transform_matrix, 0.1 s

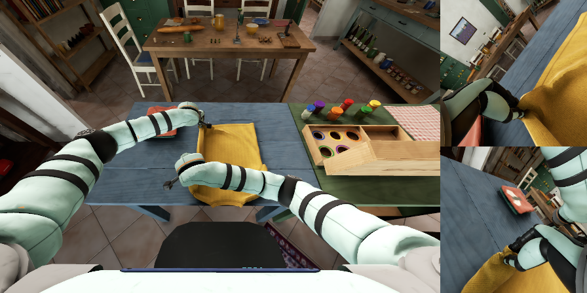R 375 128 873, -1 3 -100, 94 33 0, 0, tips 12 30 104, 18 42 105, 2 44 106. L 634 102 844, 7 2 -100, -99 15 -7, 0, tips 13 -30 105, 18 -42 105, 4 -42 106. Base. Head 0 50. Camera 126 11 1394, 56 -1 -83, 0 -100 1
right matrix: -0.332 0.943 -0.007 0.375 0.943 0.332 0.032 0.128 0.032 0.004 -0.999 0.873; gripper: 0.000; thumb: 0.012 0.030 0.104; index: 0.018 0.042 0.105; middle: 0.002 0.044 0.106
left matrix: -0.146 -0.987 0.071 0.634 -0.989 0.147 0.019 0.102 -0.029 -0.067 -0.997 0.844; gripper: 0.000; thumb: 0.013 -0.030 0.105; index: 0.018 -0.042 0.105; middle: 0.004 -0.042 0.106
base: 0.000 0.000 0.000
head: 0.001 0.872

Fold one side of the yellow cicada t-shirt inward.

right matrix: -0.282 0.959 -0.006 0.374 0.957 0.281 0.066 0.110 0.065 0.013 -0.998 0.884; thumb: 0.018 0.068 0.083; index: 0.014 0.016 0.089; middle: 0.004 0.029 0.097
left matrix: -0.145 -0.985 0.096 0.636 -0.988 0.149 0.044 0.091 -0.057 -0.089 -0.994 0.850; thumb: 0.019 -0.070 0.081; index: 0.015 -0.016 0.089; middle: 0.005 -0.029 0.097
head: -0.001 0.872
